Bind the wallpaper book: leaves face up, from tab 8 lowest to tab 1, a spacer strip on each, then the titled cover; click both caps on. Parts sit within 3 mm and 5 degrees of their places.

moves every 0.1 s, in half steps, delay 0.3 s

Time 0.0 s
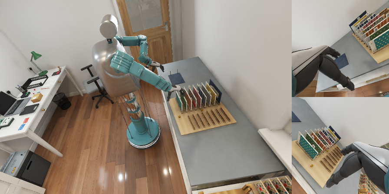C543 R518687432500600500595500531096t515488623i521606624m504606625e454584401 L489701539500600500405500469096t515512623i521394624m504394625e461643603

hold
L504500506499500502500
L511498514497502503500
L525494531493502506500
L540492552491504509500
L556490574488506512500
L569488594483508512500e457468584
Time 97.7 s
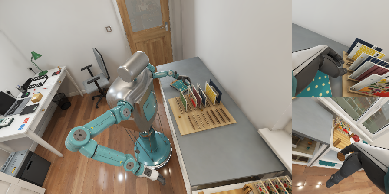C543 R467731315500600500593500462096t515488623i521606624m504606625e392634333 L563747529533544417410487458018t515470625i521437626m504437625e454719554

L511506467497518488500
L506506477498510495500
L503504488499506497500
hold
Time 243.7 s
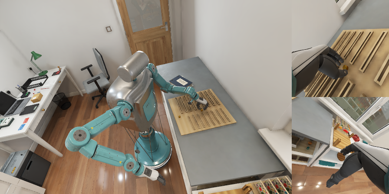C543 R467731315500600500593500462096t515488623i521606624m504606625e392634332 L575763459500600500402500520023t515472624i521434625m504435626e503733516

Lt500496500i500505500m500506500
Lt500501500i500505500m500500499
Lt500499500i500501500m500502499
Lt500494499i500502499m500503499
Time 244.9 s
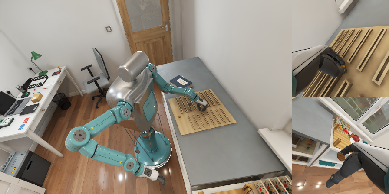C543 R467731315500600500593500462096t515488623i521606624m504606625e392634332 L575765459500600500402500520011t516467624i522441625m504442626e503734516

L494454541498506504500
L489452572498508504500
L484454596499510506500
L482458615498512508500t500492498i499504499m500505498
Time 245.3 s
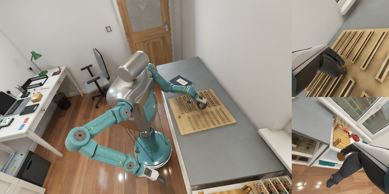C543 R467731315500600500593500462096t515488623i521606624m504606625e392634332 L575758463499600499402499522011t516467624i522441625m504442627e504732520

L481464623498512508500
L477472626497512505500i499505498
L474478627498512504500
L474482629500514504500t500491497
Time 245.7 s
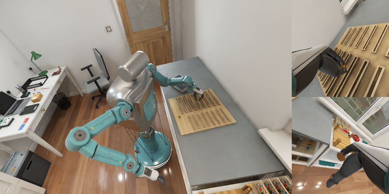C543 R467731315500600500593500462096t515488623i521606624m504606625e392634333 L571749486495600498405495529011t516467624i521441626m504442626e500726539

L472488628500512504500i500504499
L470492627501512503500
L468494626500512500500
L466496627501510498500e434484520
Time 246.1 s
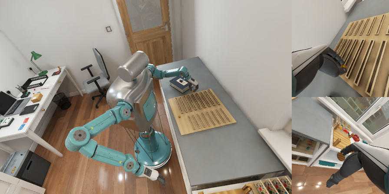C543 R467731315500600500593500462096t515488623i521606624m504606625e392634333 L565746512492600498408494538011t516467624i521441625m504442626e487717557

L462498626501510498500e440490512
L460498625502510496500
L458498624502510496500
L457500621502510496500
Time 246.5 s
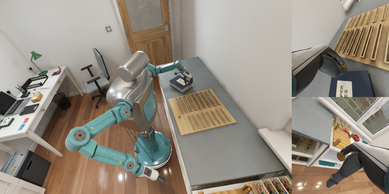C543 R467731315500600500593500462096t515488623i521606624m504606625e392634332 L558744539493600498411495546010t516467624i521441625m504442626e472713562

L459500613503508495500
L462502597503508495500
L466504583503506497500
L473508567503504499500
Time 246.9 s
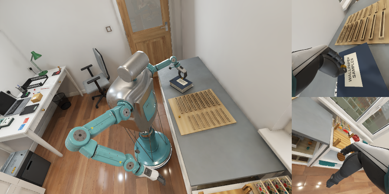C543 R467731315500600500593500462096t515488623i521606624m504606625e392634333 L549744564497600498414498552010t516467624i521441625m504442626e464710564

L481512551501504498500
L488514530t500495499i500503499
L495512515
L497508505503500499500
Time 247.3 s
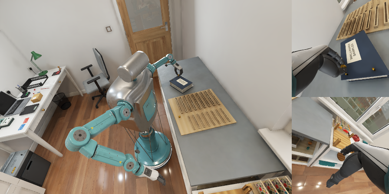C543 R467731315500600500593500462096t515488623i521606624m504606625e392634333 L543746579500600499417500555010t516467624i521441625m504442626e463708565

Lt500493498
hold
hold
hold
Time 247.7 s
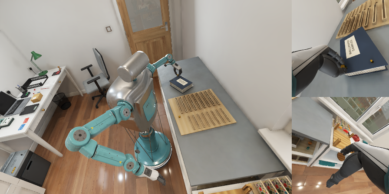C543 R467731315500600500593500462096t515488623i521606624m504606625e392634333 L542747581500600500417500556011t516468625i522441625m504442626e462709565

L502500501501500498500
L502500501501500494500
L502502501501500494500
L500506500500500496500
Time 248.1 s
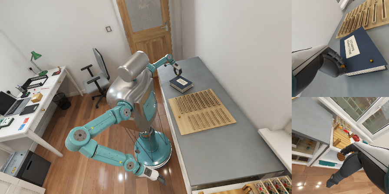C543 R467731315500600500593500462096t515488623i521606624m504606625e392634333 L542747581501600500417500556011t516467624i522441625m504442626e462709564

L501508498
L501510498
L500510500
L499510502
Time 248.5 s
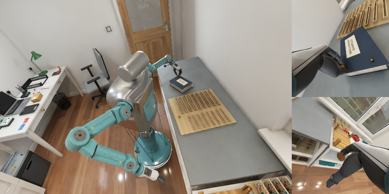C543 R467731315500600500593500462096t515488623i521606624m504606625e392634333 L543748581504600500417503556011t516467624i522441625m504442626e461710563

L500506500
hold
hold
hold
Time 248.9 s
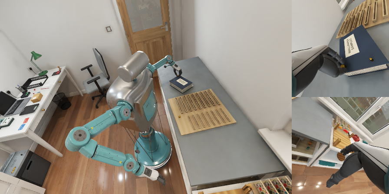C543 R467731315500600500593500462096t515488623i521606624m504606625e392634333 L543750581504600500417503555011t516467624i522441625m504442626e462711563

Lt500497500i500501500m500502499
L500502500t500499500i500501500m500501500
Lt500501500i500499500m500499500
Lt500501500i500498500m500498500
Lt500502500i500497500m500497500
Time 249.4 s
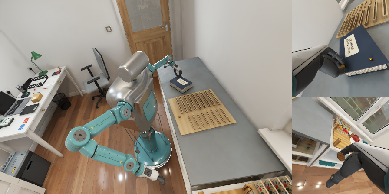C543 R467731315500600500593500462096t515488623i521606624m504606625e392634333 L543750581504600500417503556012t516468625i522441625m504442626e462711563

Lt500503500i500497500m500497500
Lt500506500i500494500m500491499
Lt500504500m500493499
hold
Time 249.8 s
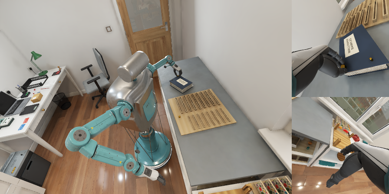C543 R467731315500600500593500462096t515488623i521606624m504606625e392634333 L543751581504600500417503556016t516470625i522438626m504440627e462711563

hold
hold
Li499500500
L500498500
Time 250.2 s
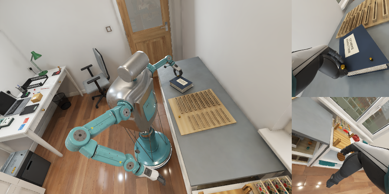C543 R467731315500600500593500462096t515488623i521606624m504606625e392634333 L543751581504600500417503556026t515474625i522433626m504432626e462711563

L500496500
L500490500
L502482501
L508480497
L519486491
L523494489
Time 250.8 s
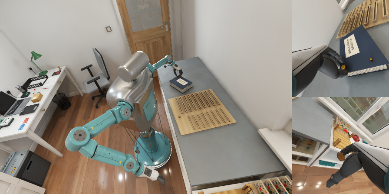C543 R467731315500600500593500462096t515488623i521606624m504606625e392634333 L543748581504600501417503556027t515474625i521433626m504432626e462710563

L519500491
L511502494
hold
hold
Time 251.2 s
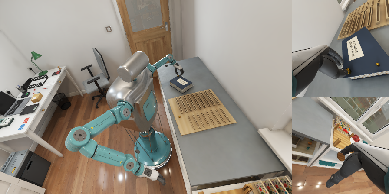C543 R467731315500600500593500462096t515488623i521606624m504606625e392634333 L547747579504600501417503556027t515474625i521433626m504432626e464709564

hold
L500502500
L500508500
L500512500
L500512500
L499518502
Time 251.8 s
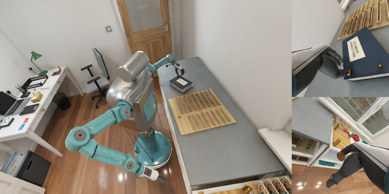C543 R467731315500600500593500462096t515488623i521606624m504606625e392634333 L547747579504600500417503556027t515474625i521433626m504432626e465710564

L499520502
L500524500t499498500
L500530500t499498500
L501502503t499497499
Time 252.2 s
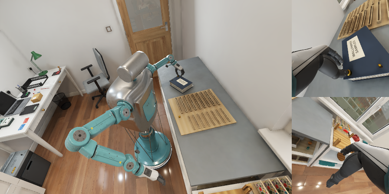C543 R466731315500600500593500462096t515488623i521606624m504606625e392634332 L547748579504600501417503556027t516475625i521433626m504432626e465710564

hold
hold
L498502499t499500500
hold
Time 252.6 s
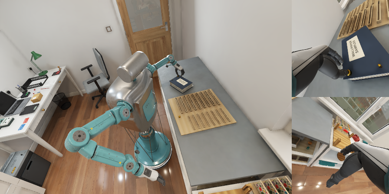C543 R467731315500600500593500462096t515488623i521606624m504606625e392634333 L548748579503600501417502556026t515473624i521433626m504432626e465710564

hold
L498492499
L498484499t500501501
L500476500
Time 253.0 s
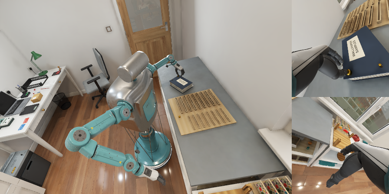C543 R467731315500600500593500462096t515488623i521606624m504606625e392634333 L548748579504600501417503556026t515473624i521433626m504432626e465710564

L500476500
L500486500t501500500
hold
hold
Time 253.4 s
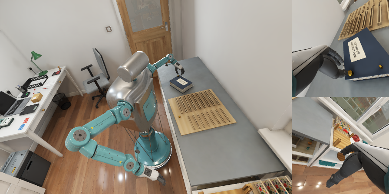C543 R467731315500600500593500462096t515488623i521606624m504606625e392634333 L547744579504600500417503556027t514474625i521433626m504432626e465709565

L500500491500502500500
L497502479500506500500
L495506458499512502500
L494510436499518502500
L491514410499524502500
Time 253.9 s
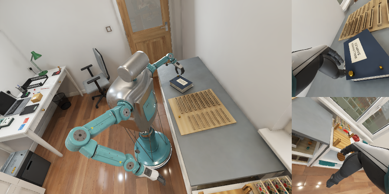C543 R467731315500600500593500462096t515488623i521606624m504606625e392634333 L547743578504600500417503556026t515474625i521433626m504432626e464709565

L488514393498528504500
L486516381498532504500
L485516374498534504500
L487516371498534504500
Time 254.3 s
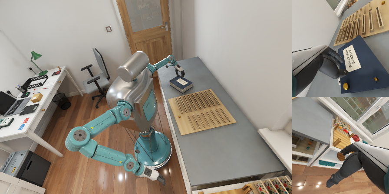C543 R467731315500600500593500462096t515488623i521606624m504606625e392634333 L546745563503600500426502568026t515474625i521433626m504432626e462712562

L487514371497534503500
L484514372497534501500
L483514371499534502500
L483512371499534502500
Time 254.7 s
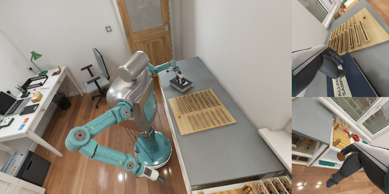C543 R467731315500600500593500462096t515488623i521606624m504606625e392634333 L543749536500600499445500583026t515474625i521433626m504432626e463714560

L483512371498534504500
L480512372499532502500
L477512373497532501500e564526470
L473510373497534501500e564532457
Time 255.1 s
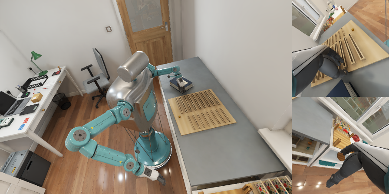C543 R467731315500600500593500462096t515488623i521606624m504606625e392634333 L539752509498600500467500594026t515474625i521433626m504432626e472717559

L470508374498534499500e565536444
L467508375499532497500e560538433
L465508380499530497500e550540424
L468510393499528497500e540536424
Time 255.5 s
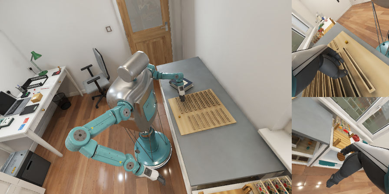C543 R467731315500600500593500462096t515488623i521606624m504606625e392634333 L534754483497600500490500600026t515474625i521433626m504432626e486723551

L469514409499524497500e528530429
L475520429498518499500
L482524448498512499500
L490524469498508499500
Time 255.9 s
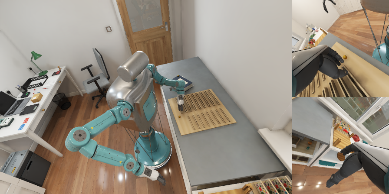C543 R467731315500600500593500462096t515488623i521606624m504606625e392634332 L527756459499600501512499599026t515474625i521433626m504432626e495730535

L495520487
L497512497
hold
hold
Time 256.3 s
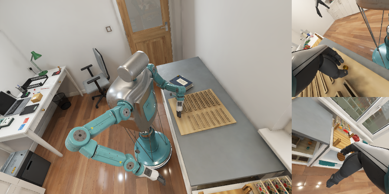C543 R467731315500600500593500462096t515488623i521606624m504606625e392634332 L523761449500600500520500598026t515474625i521433626m504432626e495733530

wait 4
L503500499
hold
hold
hold
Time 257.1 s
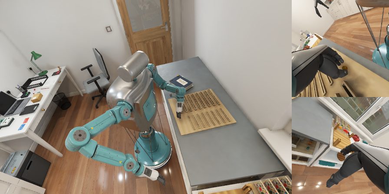C543 R467731315500600500593500462096t515488623i521606624m504606625e392634332 L523762449500600500520500598026t515474625i521433626m504432626e495733530

L501508498t500494500i500506500m500506500
L501518498
L501520498t500494500i500506500m500506500
L500516500t500495500i500506500m500506500
L500508500t500495500i500506500m500506500
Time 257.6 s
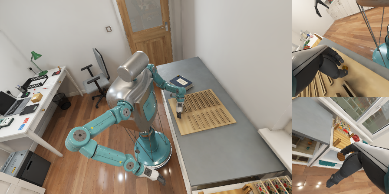C543 R467731315500600500593500462096t515488623i521606624m504606625e392634332 L524763449500600500520500598022t515472625i521435626m504435626e495733529

Lt500500499i500501500m500506500
Lt500496499i500503499m500501499
Lt500492497i500505498m501502498
Lt500490497
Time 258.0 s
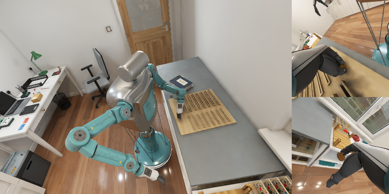C543 R467731315500600500593500462096t515488623i521606624m504606625e392634332 L524765448500600500520500598012t516467625i521441626m504441626e494733529

Lt500493498
hold
hold
L501488503
